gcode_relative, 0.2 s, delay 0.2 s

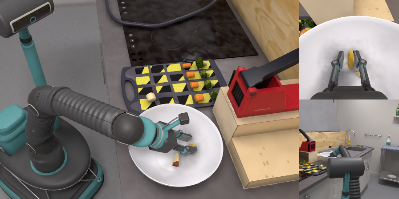R 675 123 938, 51 60 -62, 76 -65 0, 30. Camera 803 -348 1708, -32 55 -78, 83 56 6

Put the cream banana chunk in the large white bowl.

G91 G1 X-1.0 Y0.2 Z12.9
